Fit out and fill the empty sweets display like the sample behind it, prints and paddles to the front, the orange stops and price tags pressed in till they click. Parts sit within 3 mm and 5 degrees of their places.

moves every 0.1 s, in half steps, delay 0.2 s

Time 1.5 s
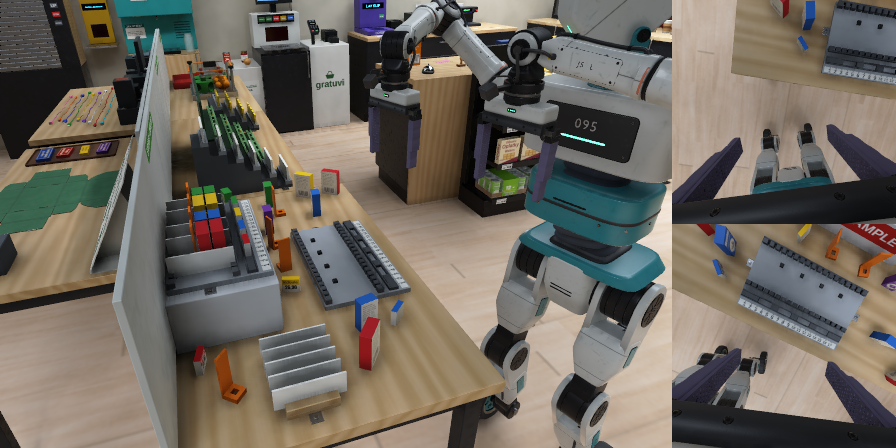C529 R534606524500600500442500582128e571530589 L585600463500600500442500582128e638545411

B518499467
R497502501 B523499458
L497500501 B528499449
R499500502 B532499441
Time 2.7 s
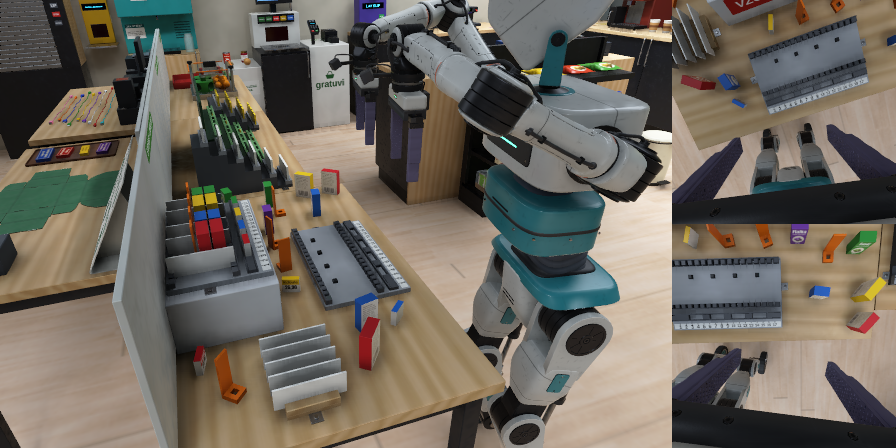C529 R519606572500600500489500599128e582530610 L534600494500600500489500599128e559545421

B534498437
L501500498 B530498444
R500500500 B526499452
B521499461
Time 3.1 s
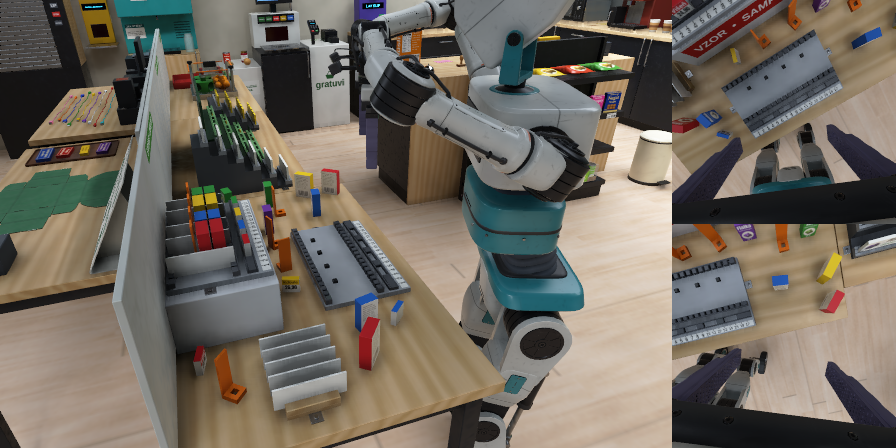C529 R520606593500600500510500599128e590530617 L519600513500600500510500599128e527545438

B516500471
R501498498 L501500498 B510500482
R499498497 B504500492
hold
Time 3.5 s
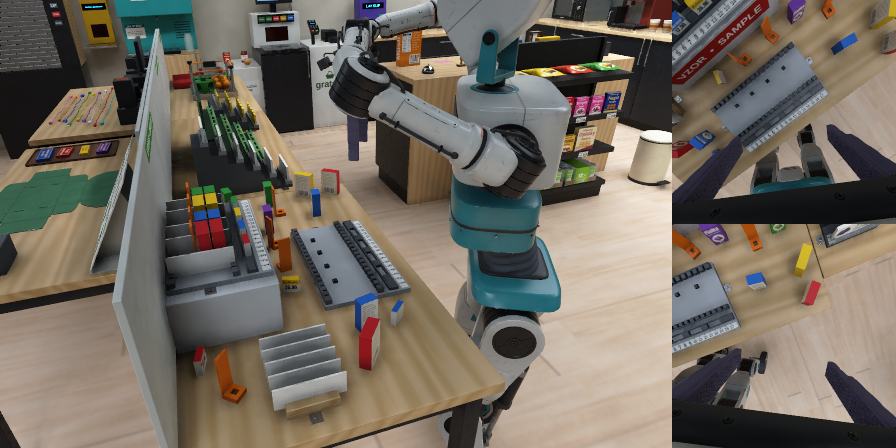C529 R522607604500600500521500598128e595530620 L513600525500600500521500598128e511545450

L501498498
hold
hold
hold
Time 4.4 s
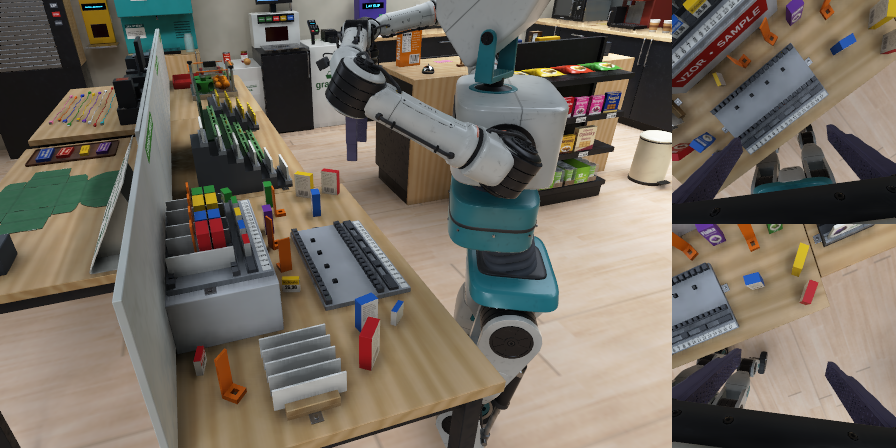C529 R523606604500600500522500598128e595530620 L512601522500600500521500598128e508546448

L469550388498484499460e509534388
L469552388498484499460e521532391
L469552388498482499460
L469550388498482499470
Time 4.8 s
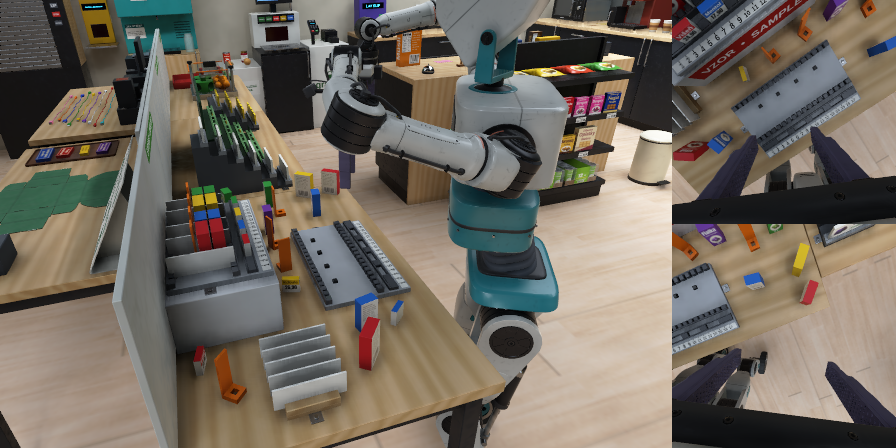C529 R523606604500600500522500598128e596530620 L505612499500600501513500599072e508554424

L467550389498482499500
L467552389498482499500
L469552388499482502500
L469550388499482502500e563534428
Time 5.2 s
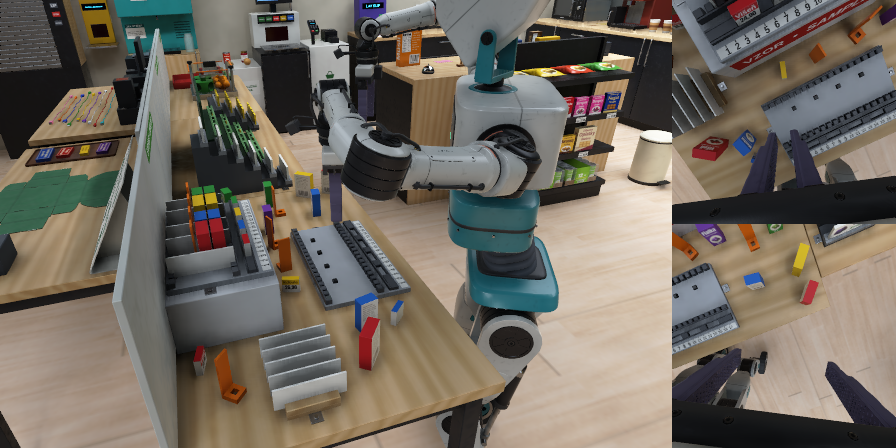C529 R523606604500600500522500598128e596530620 L498624474500600501500499600021e515563401

L467550389498482499500e564528437
L467550389498482499500
L469552389497482501500
L469552389499482502500
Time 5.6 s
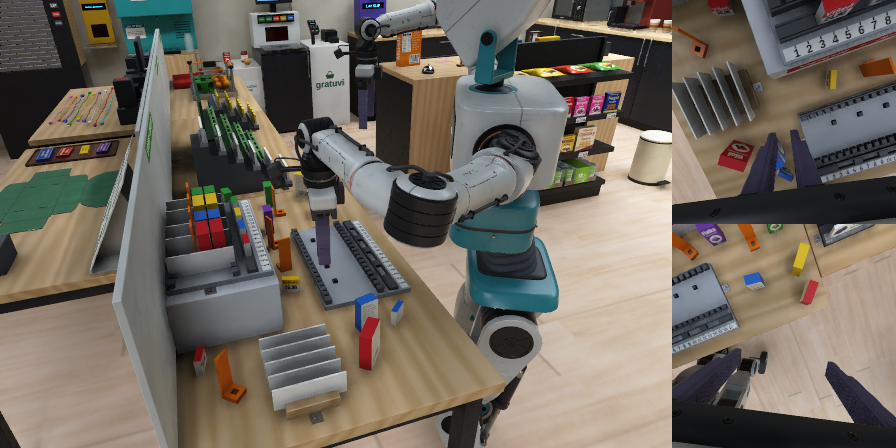C529 R523606604500600500522500598128e596530620 L491635449500600501486499599021e529572384

L469552389499484502500
L471554395497488501500
L476558421497494501500
L485556451
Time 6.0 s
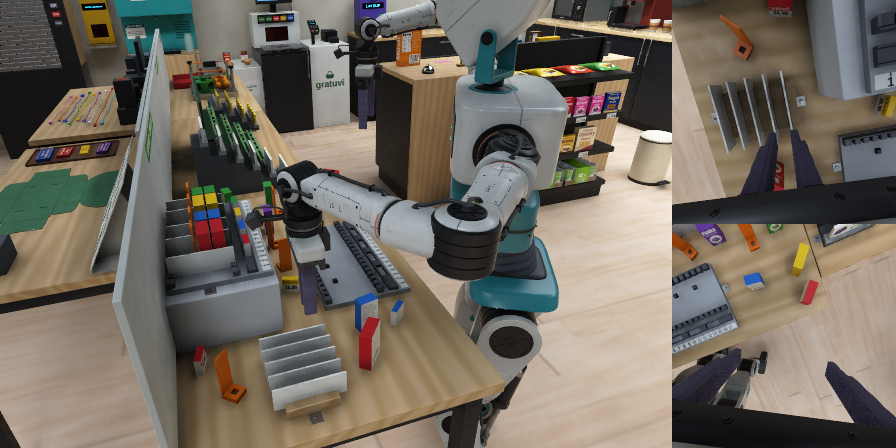C529 R523606604500600500522500598128e596530620 L484647424500600501473499596021e542578376

L493532477499498502500
L498510495
hold
hold
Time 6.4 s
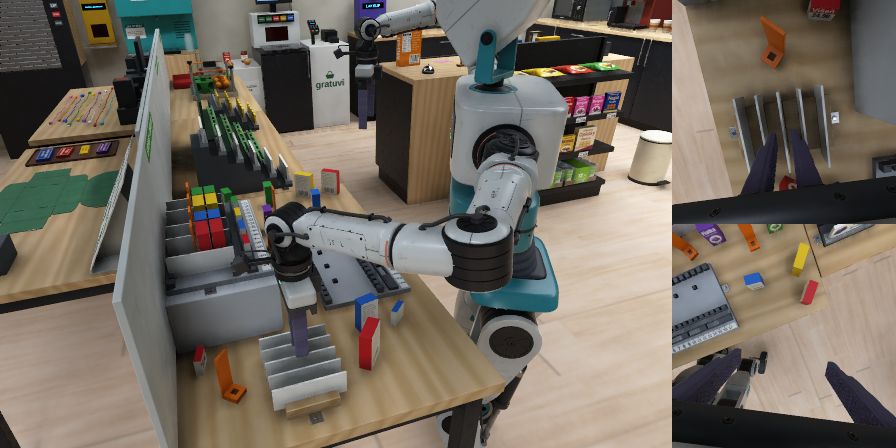C529 R523606604500600500522500598128e596530620 L480658412500600500470500595021e545581374

hold
hold
L499522502
L501544503
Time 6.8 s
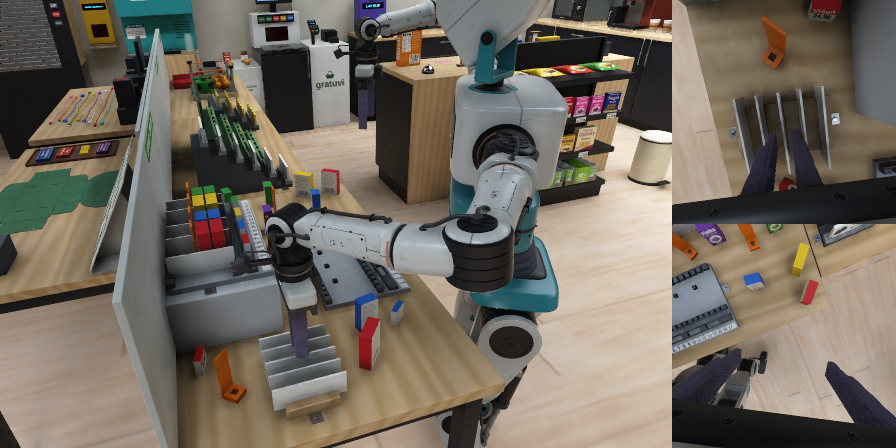C529 R523606604500600500522500598128e595530620 L480658412500600500469500595021e545581374

L502546501501502498500
L500536500501502498480
L500520500500500500500
hold
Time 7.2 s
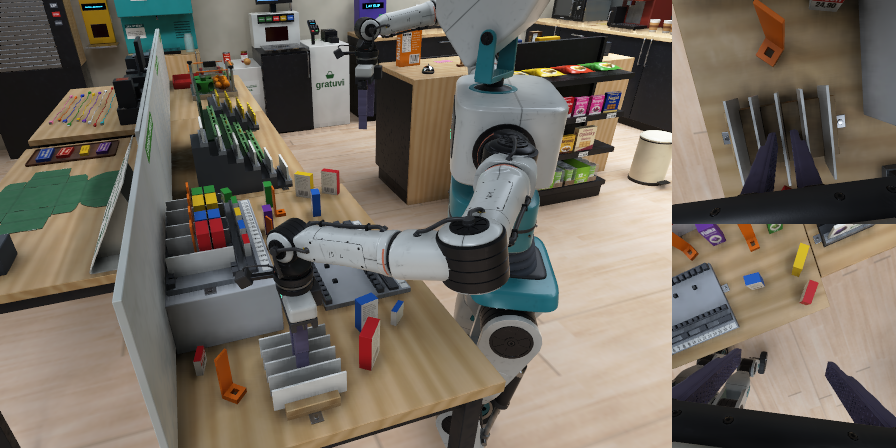C529 R523606604500600500522500598128e595530620 L480666412501600500470500595021e544582375

hold
hold
hold
hold
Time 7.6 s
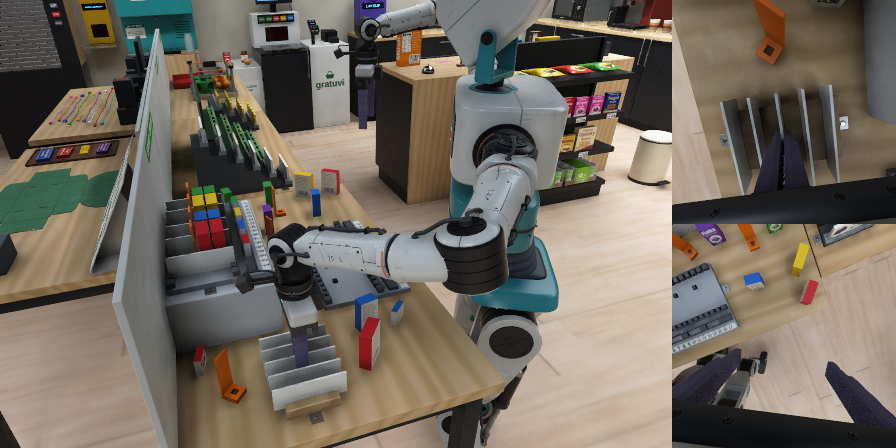C529 R523606604500600500522500598128e595530620 L480668412500600500470500595003e543582375

hold
L500494500
L500468500
L500436504
L507408519
L518398539e499480502
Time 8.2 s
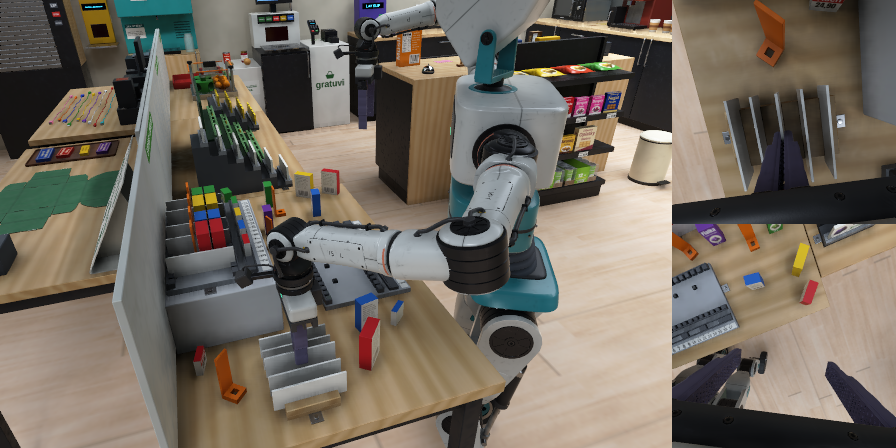C529 R523606604500600500522500598128e595530620 L480663412500600500470500595003e544582375

L531418567e488478508
L541448593e474482514
L548480607e462488520
L548502612e452486529
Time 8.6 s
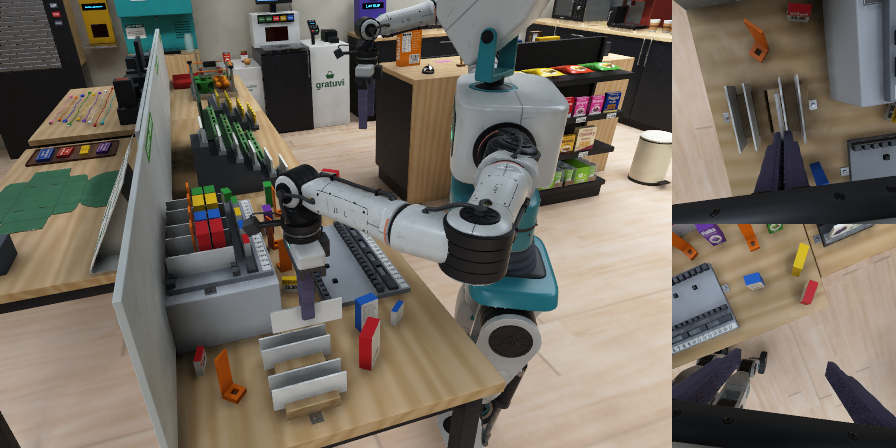C529 R523606604500600500522500598128e595529620 L485644424499600500470500595003e544578375

L544516616
L537522618
L529522621
L519522623
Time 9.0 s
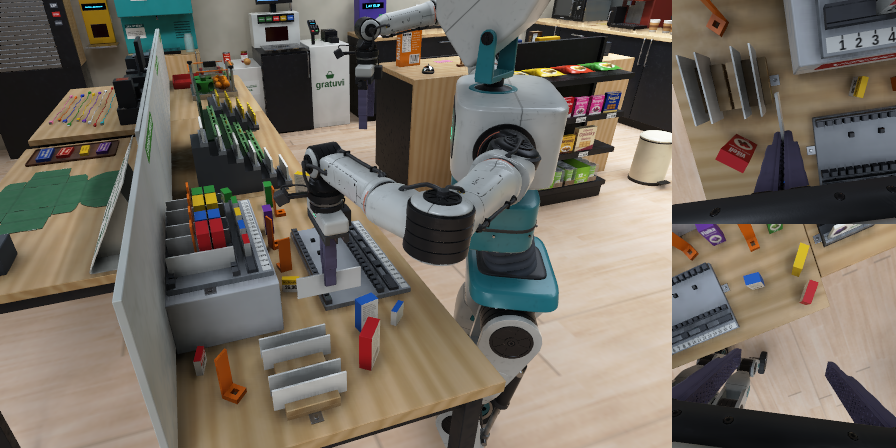C529 R523606604500600500522500598128e595530620 L496644449500600499470501595003e533575381

L508522624e419494593
L499520624e426490607
L493520624
L486520623
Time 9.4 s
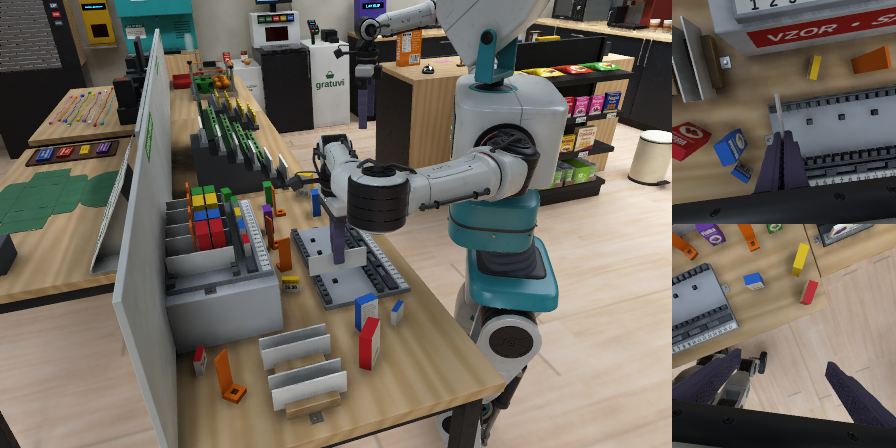C529 R523606604500600500522500598128e595530620 L499649475500600499470501595003e515574399

L483524622
L482530613
L485538581
L489544548
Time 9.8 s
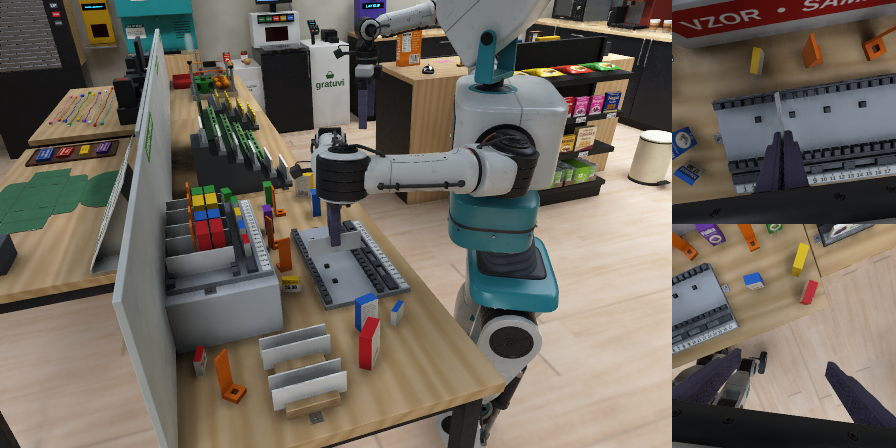C529 R523606604500600500522500598128e595530620 L497654502501600499470501595003e502575425

L494530519
hold
L498500499
L500500500
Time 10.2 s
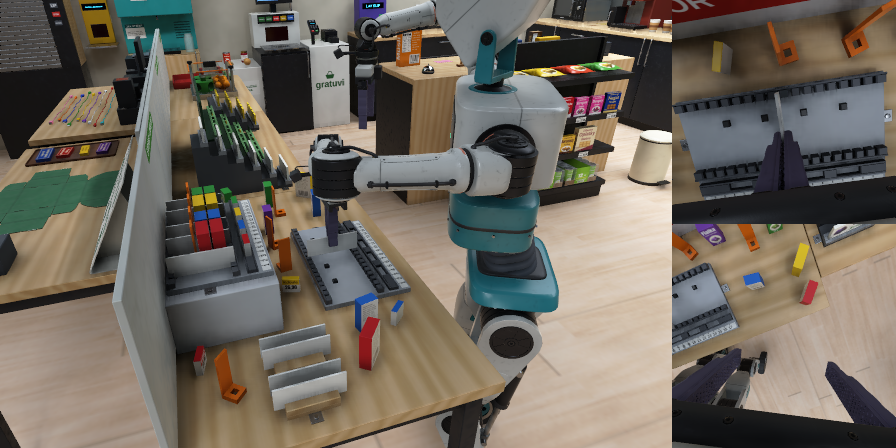C529 R523606604500600500522500598128e596530620 L495661511500600500470500595003e500580438

L500502500
L500506500500498500500e500498500
L498512499e500498500
L498516499
L500520500
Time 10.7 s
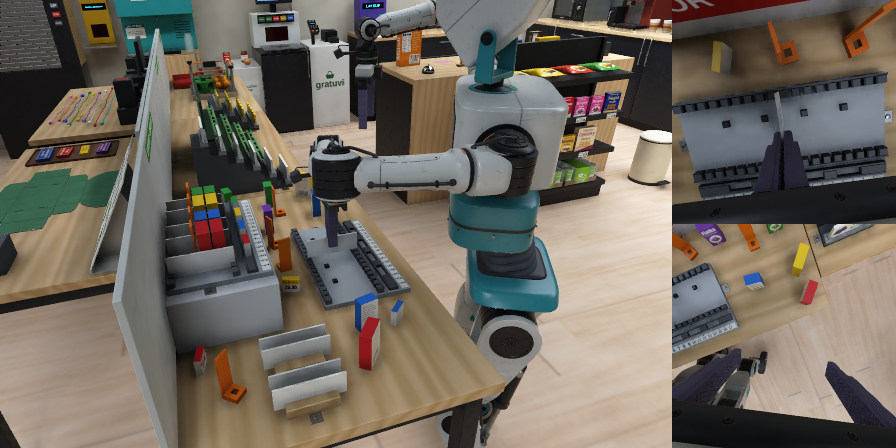C529 R523606604500600500522500598128e596530620 L495662511500600500469500595003e500580438

L500520500
L498520499
L498512499
hold
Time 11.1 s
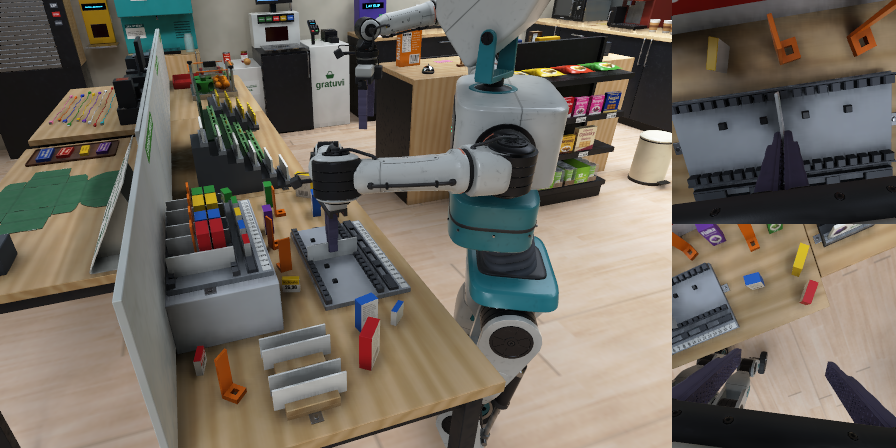C529 R523606604500600500522500598128e595530620 L495666511500600500469500595003e500581438

hold
L500500500
hold
hold
hold
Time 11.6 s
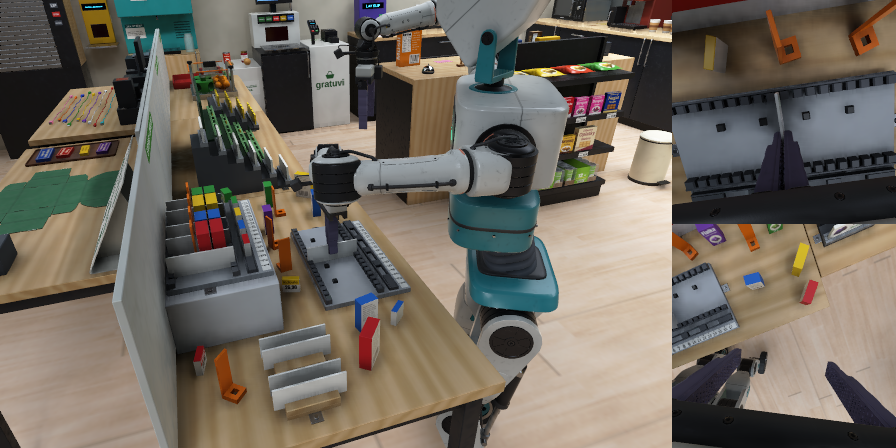C529 R523606604500600500522500598128e596530620 L495667511500600500469500595003e500582438

L500500500500500500511
hold
hold
hold
L500498500
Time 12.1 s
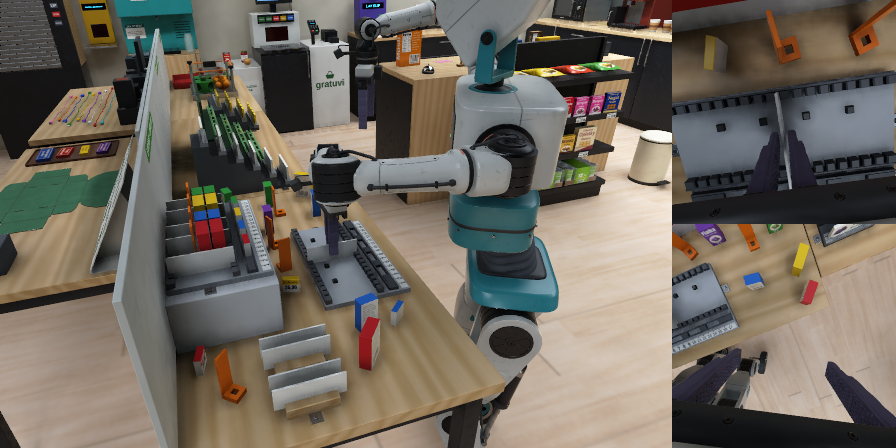C529 R523606604500600500522500598128e595530620 L495667511500600500469500595014e500582438

L500474500
L499442497
L497434483
L493444462500500500506
L486466428
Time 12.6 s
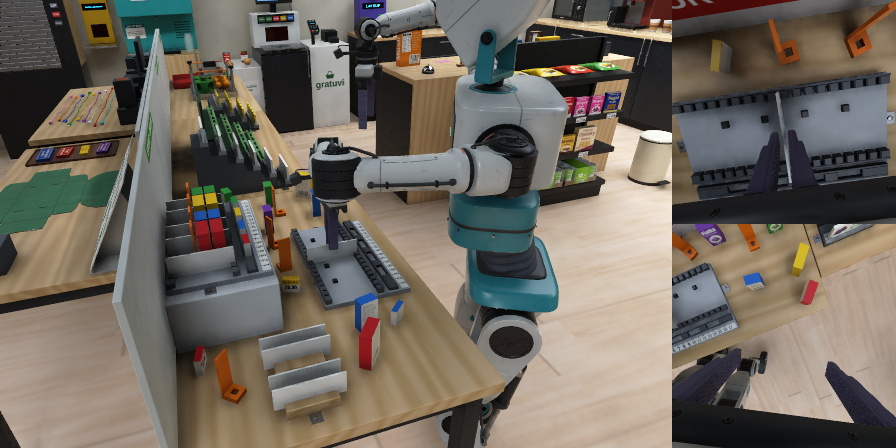C529 R523606604500600500522500598128e595530620 L495661511500600500469500595014e500579437

L481484397e524484408
L477496380
L478500378
L479502381
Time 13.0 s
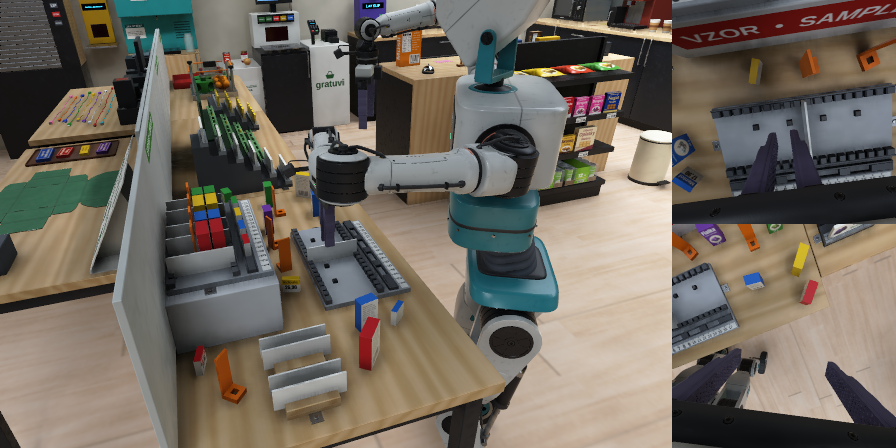C529 R523606604500600500522500598128e595530620 L492652496500600501469499595020e503574422

L477502380
L478500378e562500416
L478500378
L477500380
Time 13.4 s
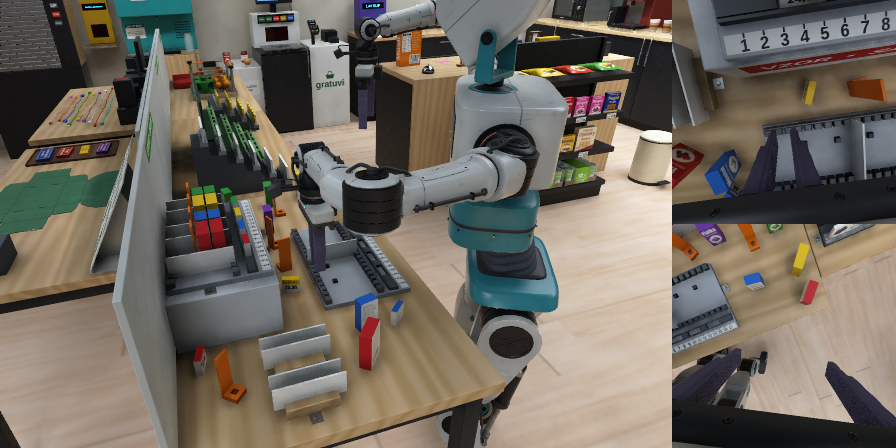C529 R523606604500600500522500598128e596530620 L487652469500600501469499595020e515576399

L477502380
L477502380
L478506383
L483520407
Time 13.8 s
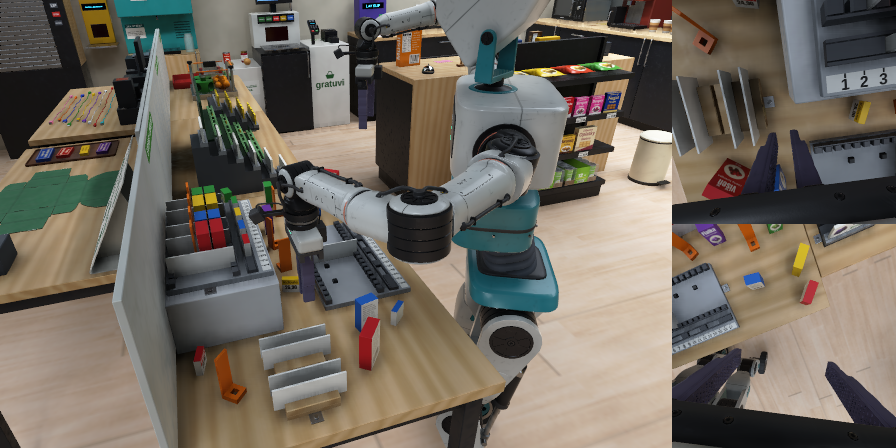C529 R523606604500600500522500598128e596530620 L482652442500600501469499595020e529578384

L489534438
L493526466
L498510490
hold
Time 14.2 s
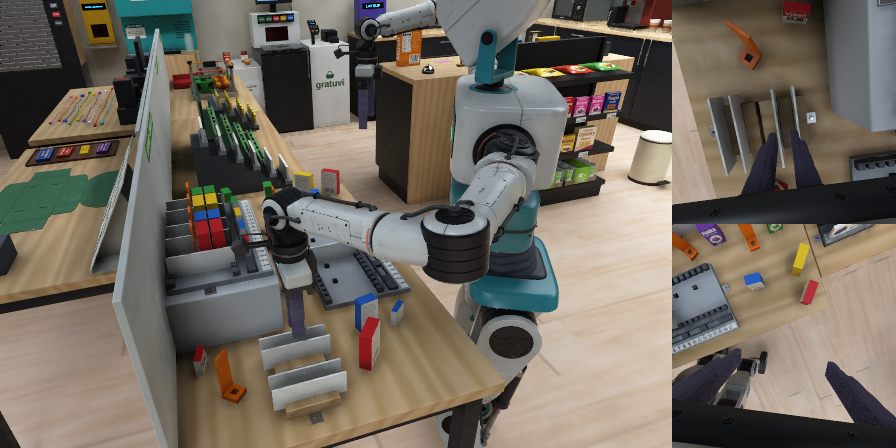C529 R523606604500600500522500598128e596530620 L478656422500600501469499595020e539580377

L499500502
L500502500
L500520500
L499540502
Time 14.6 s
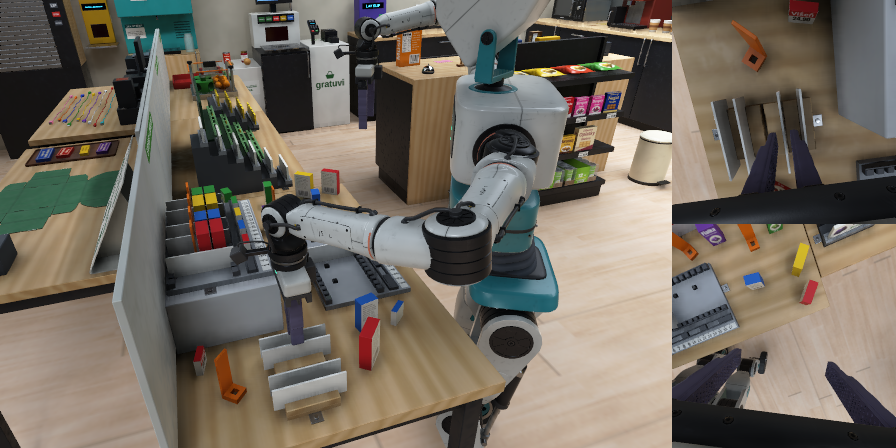C529 R523606604500600500522500598128e596530620 L478658420500600500469500595020e539580377

L499546502499502502500e489504504
L500540500499502502480e492502503
L502524501e495502502
hold
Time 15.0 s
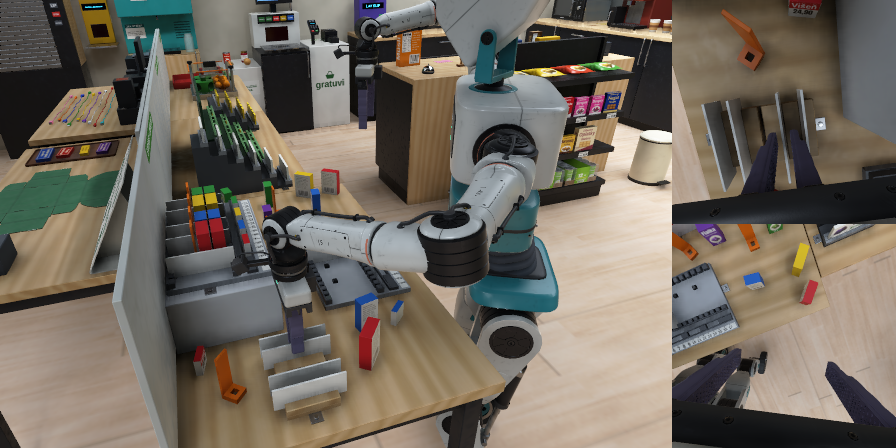C529 R523606604500600500522500598128e595530620 L478665420500600500470500595020e538581378

hold
hold
hold
hold
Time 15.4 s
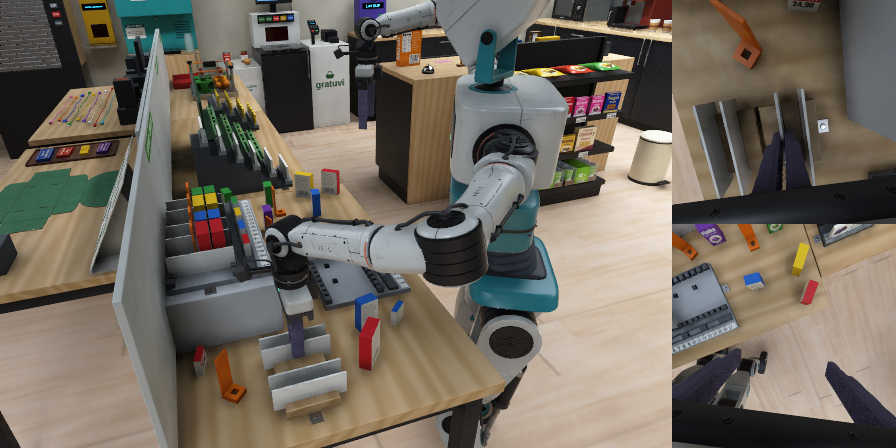C529 R523606604500600500522500598128e595530620 L478668420500600500470500595003e537582378

hold
L500498500
L499474502
L500444504
L508420526
L521412551
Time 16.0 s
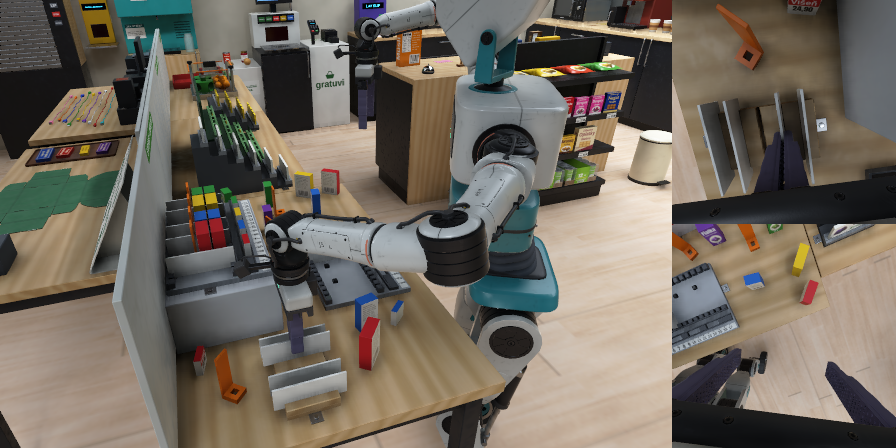C529 R523606604500600500522500598128e595530620 L478664421499600500470500595003e538581378

L531428578
L536454600e463478525
L540476610
L540488615
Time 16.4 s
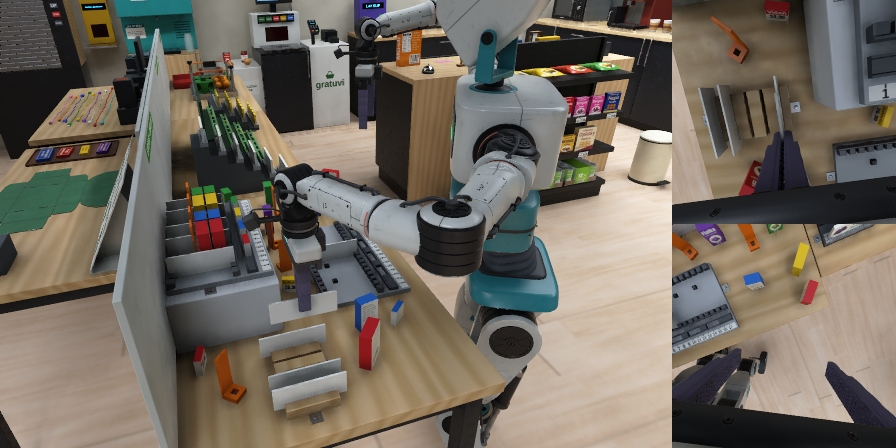C529 R523606604500600500522500598128e595530620 L483647434499600500470500595003e536578379

L537496618
L533498618e434480569
L525498621
L516496621
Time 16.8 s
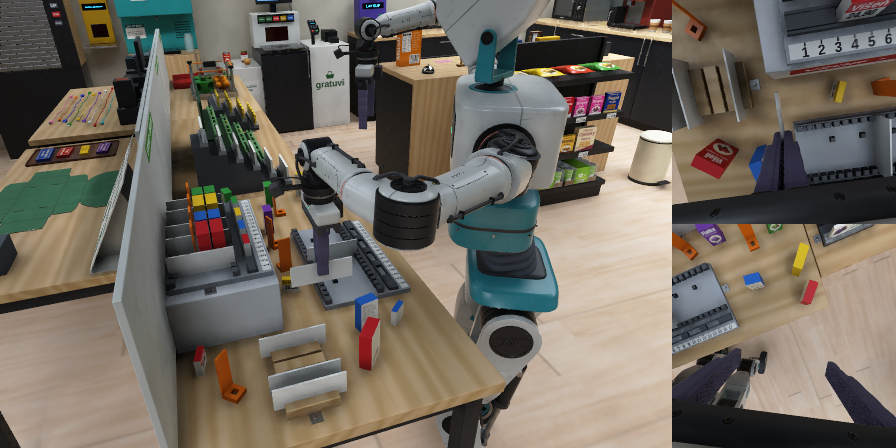C529 R523606604500600500522500598128e595530620 L491645460499600499470501595003e523574389

L509496622503498499500
L500496621
L493496622
L487498621e466494614
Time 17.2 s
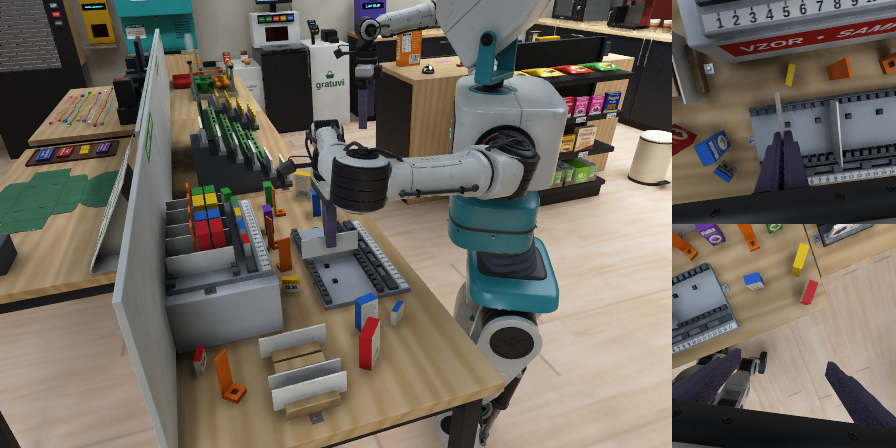C529 R523606604500600500522500598128e596530620 L494644486500600499469501595003e509571410

L482504619e476498616
L480516618e486510614
L480540607e494522605
L481562590
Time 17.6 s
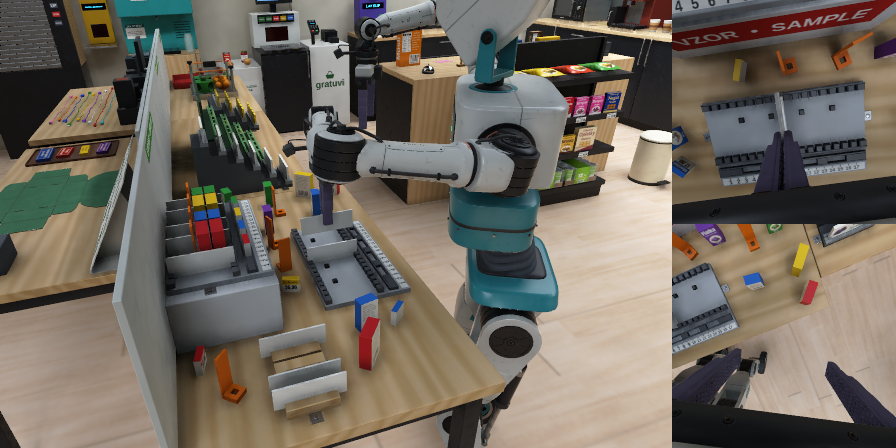C529 R523606604500600500522500598128e595530620 L492644513500600499469501595003e501570436

L487570558
L493566525
L496542505
L498516499
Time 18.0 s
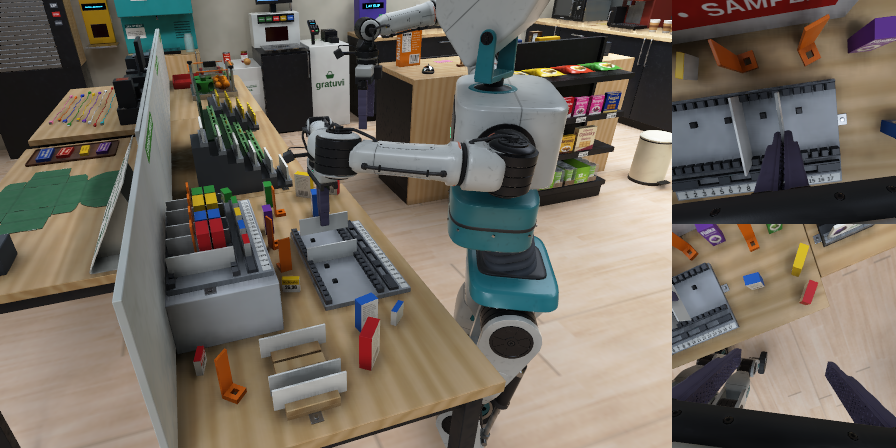C529 R523606604500600500522500598128e595530620 L489657530500600499469501595003e501577457

hold
hold
hold
hold
L496504498
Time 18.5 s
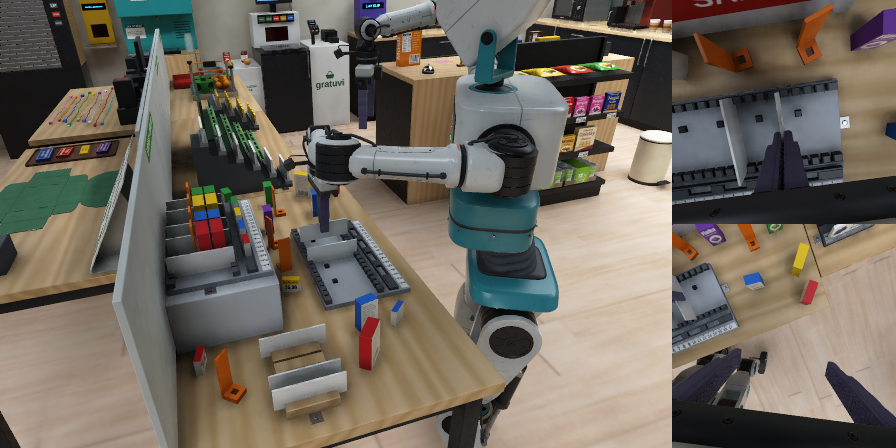C529 R523606604500600500522500598128e596530620 L489661531500600500469500595003e501580457

L496512498499502497500
L498518499
L500520500500500500500
L500520500
L499524497
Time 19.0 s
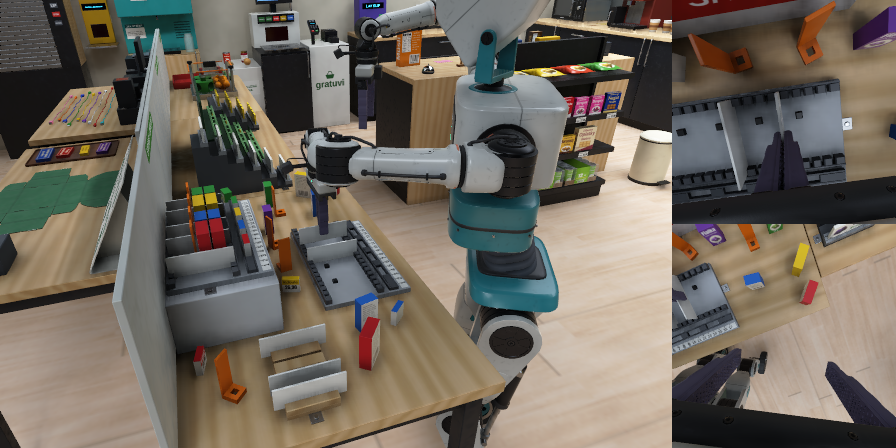C529 R523606604500600500522500598128e595530620 L488663530501600500470501595003e501582458

L496524498
hold
hold
hold
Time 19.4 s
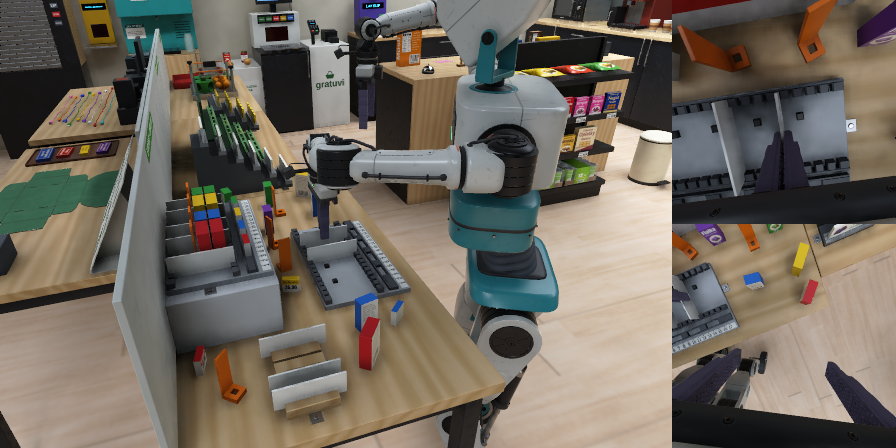C529 R523607604500600500522500598128e596530620 L489667530501600500470500595003e501584458

L498502499500500500511
hold
hold
hold
hold
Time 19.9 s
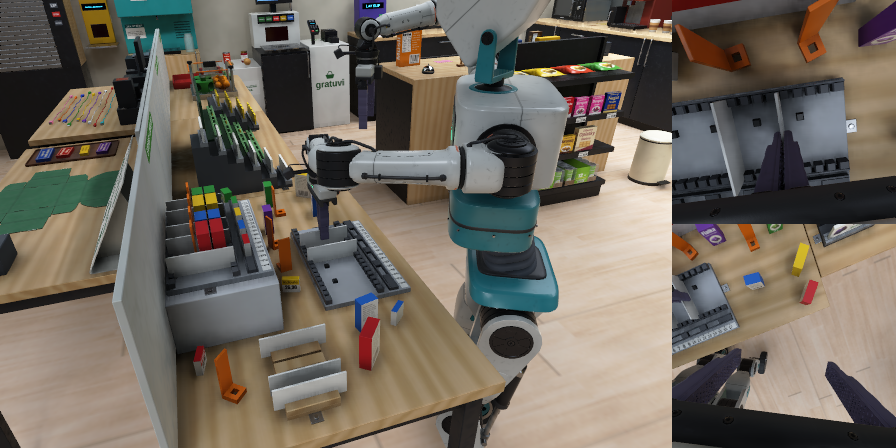C529 R523606604500600500522500598128e595530620 L489667530501600500470500595003e501584458

L498500499
L500492500
L500464500
L501438498e500460491
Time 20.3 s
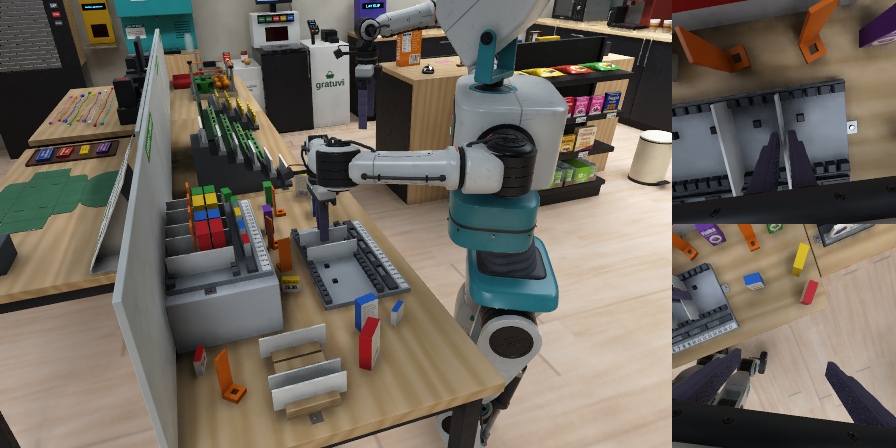C529 R523606604500600500522500598128e595530620 L488667530501600500470500595014e501584458

L497434481
L495446458500500500506
L490468425500500500500
L487486398
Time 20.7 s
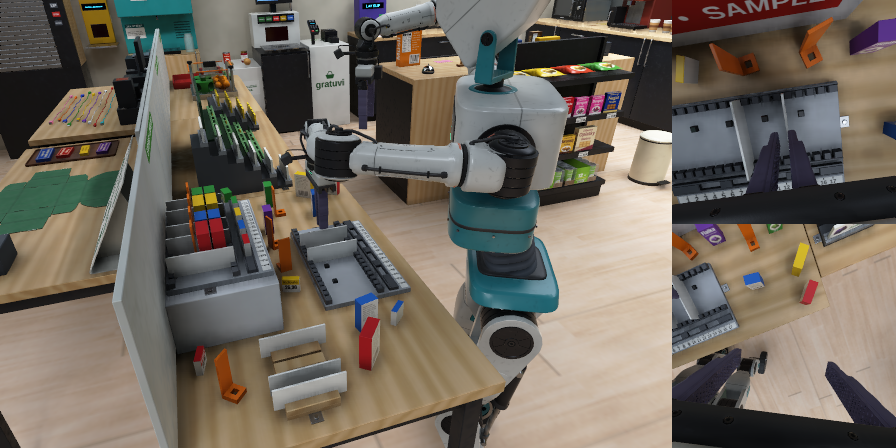C529 R523606604500600500522500598128e596530620 L488655527500600500470500595014e500578455

L485496383e506494393
L485500382e516490391
L485502382
L485502382
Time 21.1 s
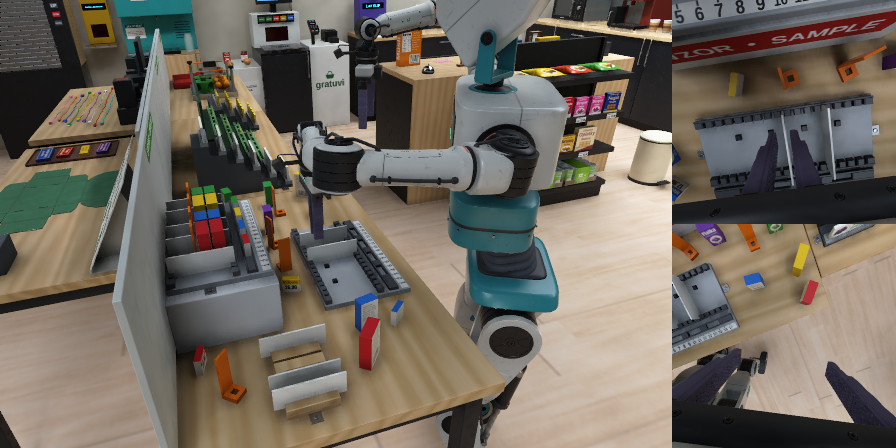C529 R523606604500600500522500598128e596530620 L485652505500600501470500595020e500575435

L484502381
L486500380
L485500382e553498412
L485500382e556500420
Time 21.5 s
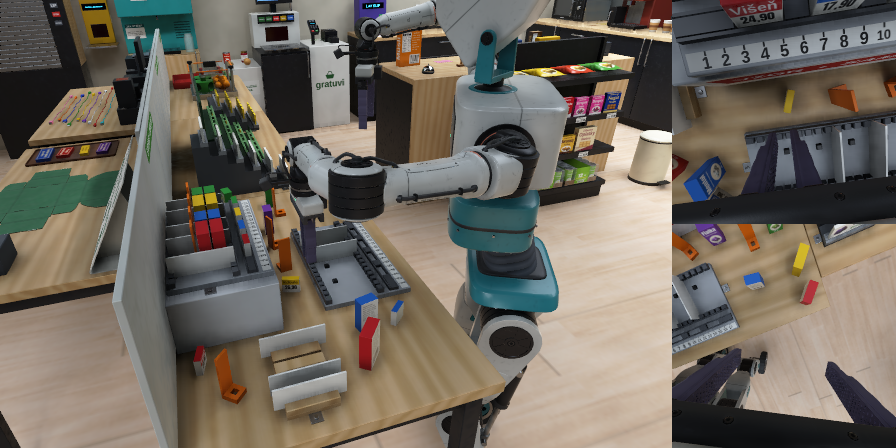C529 R523606604500600500522500598128e596530620 L482652478500600501470499595020e508575411

L485500382e556508429
L485502382e557506438
L485506383e558504445
L484508390
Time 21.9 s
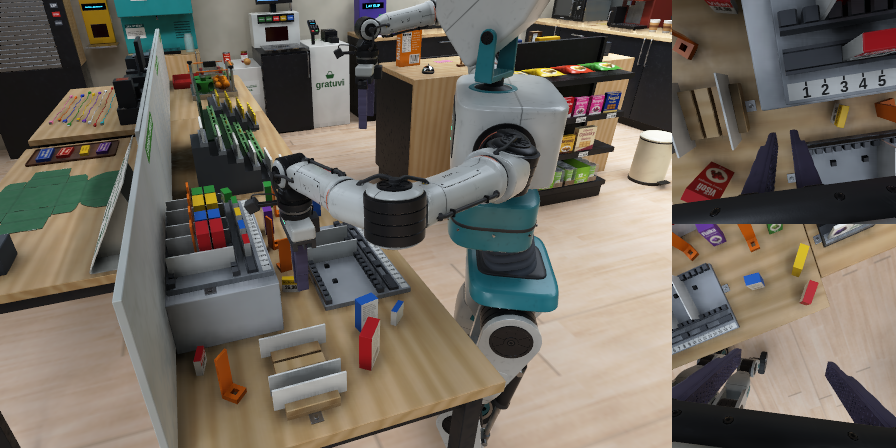C529 R523606604500600500522500598128e595530620 L478652452500600501470499595020e520576392

L488522415499498502500
L492534444
L497524472
hold
